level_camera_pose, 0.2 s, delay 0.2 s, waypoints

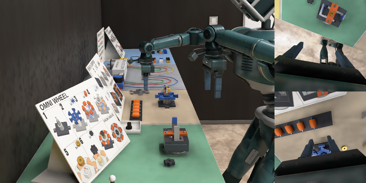R 37 504 2066, -2 100 0, 2 0 100, 46. L 270 366 1423, 0 100 0, -12 0 99, 110. Base. Camera 1454, 0 25 97, 100 2 0
R509626766498600500502500600046 L567592606500600500488500599110 B500500500

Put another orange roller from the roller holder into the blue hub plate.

R497634762496600500502500600046 L567591606
